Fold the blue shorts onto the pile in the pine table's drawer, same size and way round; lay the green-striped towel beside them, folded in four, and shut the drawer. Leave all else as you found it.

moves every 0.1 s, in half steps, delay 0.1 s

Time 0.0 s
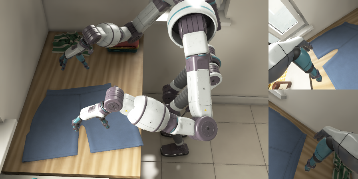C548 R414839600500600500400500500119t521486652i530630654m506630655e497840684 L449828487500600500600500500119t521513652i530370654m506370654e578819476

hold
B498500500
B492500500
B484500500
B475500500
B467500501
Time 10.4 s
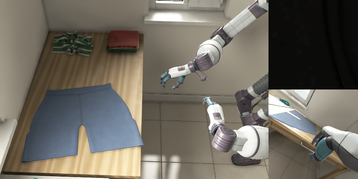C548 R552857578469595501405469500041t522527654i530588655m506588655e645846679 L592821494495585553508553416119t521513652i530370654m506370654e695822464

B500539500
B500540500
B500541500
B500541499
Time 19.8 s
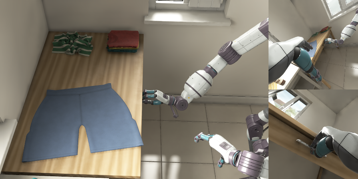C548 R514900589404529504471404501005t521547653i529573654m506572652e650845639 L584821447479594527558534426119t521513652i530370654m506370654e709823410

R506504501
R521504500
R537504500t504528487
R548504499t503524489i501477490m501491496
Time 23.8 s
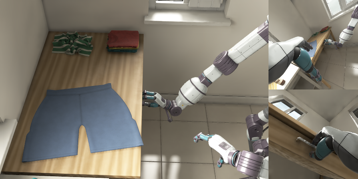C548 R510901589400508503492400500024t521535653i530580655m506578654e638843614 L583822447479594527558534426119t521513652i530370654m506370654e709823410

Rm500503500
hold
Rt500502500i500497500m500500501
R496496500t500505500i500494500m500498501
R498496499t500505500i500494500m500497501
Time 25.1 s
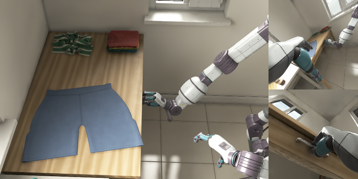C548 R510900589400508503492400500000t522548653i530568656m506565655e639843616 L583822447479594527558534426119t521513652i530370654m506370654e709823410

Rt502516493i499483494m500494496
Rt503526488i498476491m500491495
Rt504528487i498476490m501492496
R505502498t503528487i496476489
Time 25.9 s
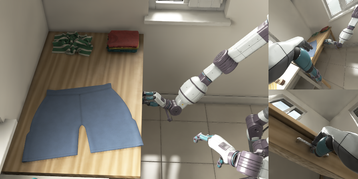C548 R510900589400509503491400501000t522551652i531565655m507560652e639843617 L583822447479594527558534426119t521513652i530370654m506370654e709823410

R530502499
R530502499
R533502498
R544502499
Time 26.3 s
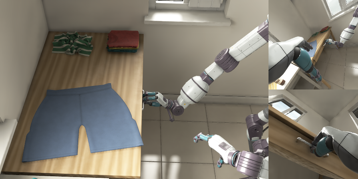C548 R514900589400509503491400501000t522551652i531565655m507560652e643845622 L583822447479594527558534426119t521513652i530370654m506370654e709823410

R558502498
R570502497
R573502497
R570502497i497476489m500495498
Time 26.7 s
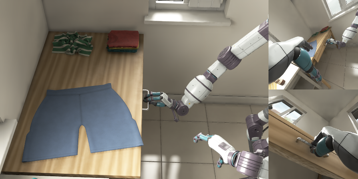C548 R522900589400509504491400501000t522551652i531565655m507560652e650847631 L583822447479594527558534426119t521513652i530370654m506370654e709823410

R567502498
R565502497
R565502497
R564502499
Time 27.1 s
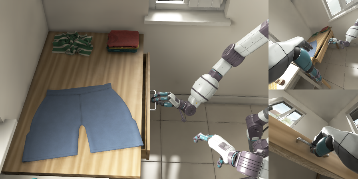C548 R534900588400509504491400501000t522552652i531565655m507560653e658849639 L583822447479594527558534426119t521513652i530370654m506370654e709823410

R563502498
R560502499
R558502498
R557502500
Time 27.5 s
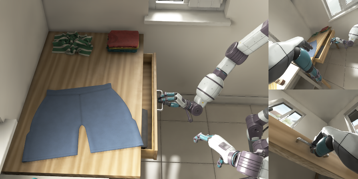C548 R544900588400509504491400501000t522551652i531565655m507560653e665850645 L583822447479594527558534426119t521513652i530370654m506370654e709823410

R557502500
R556502499
R553502499
R550502500t504528487i498475488
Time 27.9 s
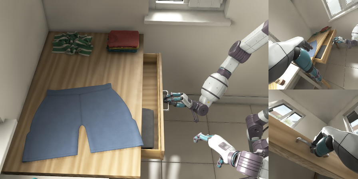C548 R553900588400509503491400501000t522551652i531565655m507560653e671851649 L583822447479594527558534426119t521513652i530370654m506370654e709823410

R548502499
R547502501
R546502503
R545502502m500494496
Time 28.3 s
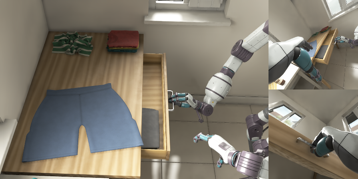C548 R561900587400509503491400501000t521551652i529565655m507560653e675851652 L583822447479594527558534426119t521513652i530370654m506370654e709823410

R542502503
R540502502
R540502502
R537502502
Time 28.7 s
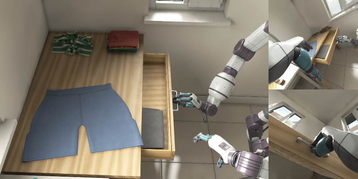C548 R567900587400509503491400500000t521552652i529565655m506560652e679851654 L583822447479594527558534426119t521513652i530370654m506370654e709823410

R537502502
R535502503
R535502503
R530502503
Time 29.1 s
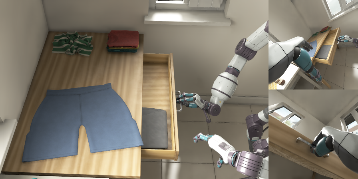C548 R572900587400509503491400500000t521552652i529565655m506560652e682851656 L583822447479594527558534426119t521513652i530370654m506370654e709823410

R530502503
R525502505
R519502503
hold
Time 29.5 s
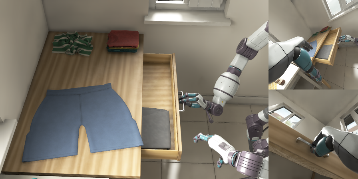C548 R576900587400509503491400500000t521552652i529565655m506560652e684851657 L583822447479594527558534426119t521513652i530370654m506370654e709823410

hold
R516502504t504527488 L498502515499494497500
R521502503 L497504530497488496500
R526502503 L496508544497482494500
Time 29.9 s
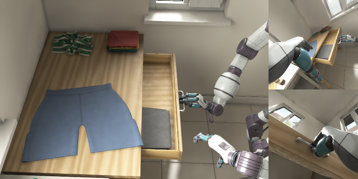C548 R577900587400509503491400500000t521551652i529565655m506560652e685851657 L583822447479594527559534427119t521514652i530370654m506370654e709823410

R528502504 L497508551497478494500
R528502504 L496510557495476493500
R528502504 L493510562495474493500
R526502503 L493510567496472491500e486514513
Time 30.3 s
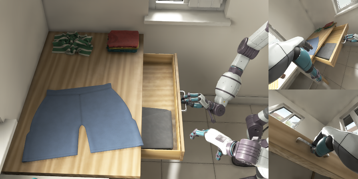C548 R580900587400509503491400500000t521551652i529565655m506560652e686851658 L582824457481596521571528435119t521514652i530370654m506370654e710824411

R525502505 L494512570496470491500e479520518
R525502505 L492514573494470490500e469524524
R526502503 L491514575494470490500e458526527
R526502503 L491512575494468490500e448530536
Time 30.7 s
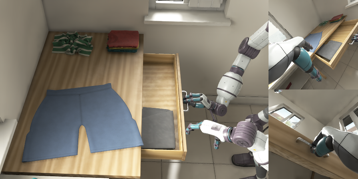C548 R583900586400509503491400500000t521551652i529565655m506560652e688851658 L580827470485598514584520450119t521514652i530370654m506370654e706827414

R528504504 L492516576495468488500e445536543
R528502504 L492512573494468490500e438538550
R526502503 L491514570494470490500
R525502505 L492512569494472490500
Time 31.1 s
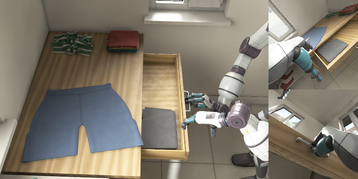C548 R586900586400509503491400500000t521552652i529565655m506560652e690851659 L578830485490599507595511470119t521514652i530370654m506370654e694834422

R525502505 L491512566494472490500
R525502505 L492512560496474491500
R526502503 L493510553495478493500
R528502504 L495508545497482494500
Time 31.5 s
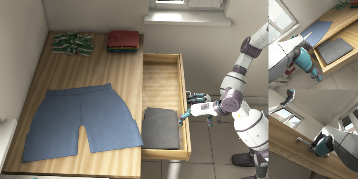C548 R589900586400509503491400500000t521552652i529565655m506560652e691851660 L576833497496600503599504489119t521514652i530370654m506370654e681841434

R526502503 L496506537496486495500
R520502504 L499504522497490496500
hold
hold
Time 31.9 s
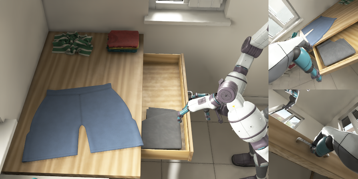C548 R591900586400509503491400500000t521552652i529565655m506560652e693851661 L575834505500600500600500500119t521514652i530370654m506370654e674844442

L500498500
hold
R516504504t503526488m501493496
R525504505 L502500501
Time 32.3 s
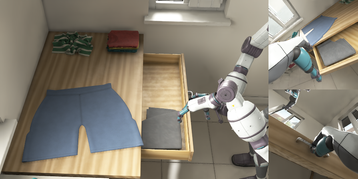C548 R591900586400509503491400500000t521551652i529565655m506560652e693851661 L575834505500600500600500501119t521514652i530370654m506370654e674844442

R534502505
R537502504
R537502504m499494496
R535504503
